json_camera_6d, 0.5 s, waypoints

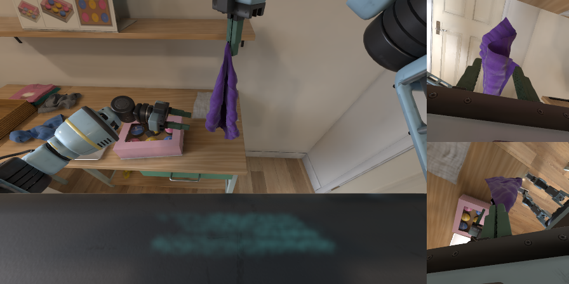R 50 -242 371, -1 61 79, 65 61 -46, 2. L -97 -79 527, 97 15 20, -1 -78 62, 55. Base. Head 0 52. Camera 574, 0 -62 -79
{"right": {"position": [0.050, -0.242, 0.371], "rotation": [0.761, -0.510, 0.402, 0.649, 0.607, -0.458], "gripper": 0.002}, "left": {"position": [-0.097, -0.079, 0.527], "rotation": [-0.251, 0.603, 0.757, -0.010, -0.784, 0.621], "gripper": 0.055}, "base": [0.000, 0.000, 0.000], "head": [0.000, 0.908]}

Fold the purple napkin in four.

{"right": {"position": [0.047, -0.245, 0.372], "rotation": [0.563, -0.650, 0.510, 0.826, 0.451, -0.337], "gripper": 0.005}, "left": {"position": [-0.090, -0.075, 0.525], "rotation": [-0.252, 0.602, 0.757, -0.010, -0.784, 0.620], "gripper": 0.055}, "base": [0.000, 0.000, 0.000], "head": [-0.001, 0.908]}
